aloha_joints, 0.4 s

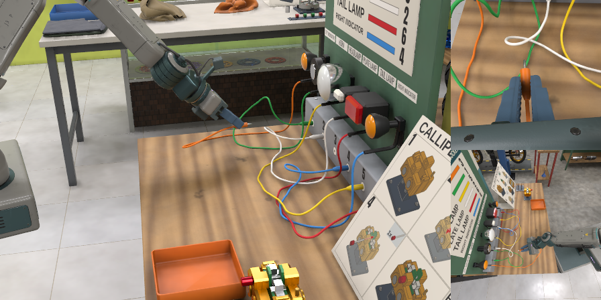R joints -23 37 -39 113 -55 -20 -113, 680 -84 89, 71 -10 -69, -13 -99 2, 10. Torso joints 466. Camera 128 -1277 639, 36 83 -43, 91 -41 -3
[-0.402, 0.648, -0.682, 1.969, -0.960, -0.353, -1.965, 0.09, 0.466]

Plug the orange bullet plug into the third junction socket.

[-0.135, 0.664, -0.561, 1.807, -1.247, -0.285, -1.724, 0.00, 0.466]
